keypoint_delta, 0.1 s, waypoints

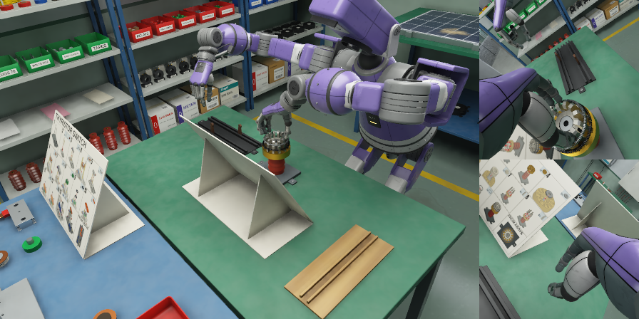R -163 592 1213, 1 100 0, -42 0 -91, 11, tips 15 29 124, 15 66 126, 7 44 74, -10 40 66. L 78 631 1026, -1 100 0, 73 0 -68, 57, tips 16 -14 125, 21 -85 126, 4 -88 125, -13 -89 122. Base. Camera 794, -4 58 81, 100 7 0

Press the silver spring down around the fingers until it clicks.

R500500500502500504498500496t500500500i500500500m500500500r500500499 L501514499510500495494500509t499509500i500497499m500499500r500501500
